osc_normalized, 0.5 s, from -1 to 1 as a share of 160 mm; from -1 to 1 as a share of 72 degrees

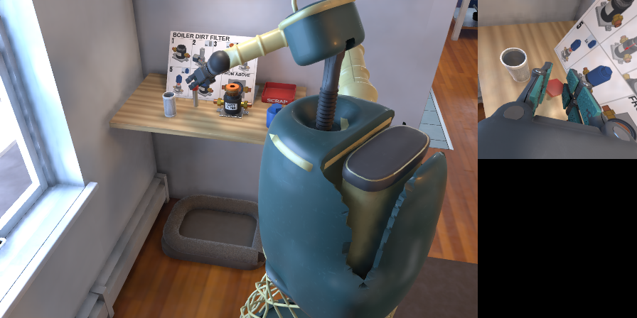R 875 -238 145, 76 -2 -65, -2 -100 0, 29. Base. Camera -448 789 987, 57 -56 -60, -70 -71 0

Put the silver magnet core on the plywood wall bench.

[-0.003, 0.003, -0.079, 0.000, 0.000, 0.000, 1.00, 0.001, 0.000, 0.001]
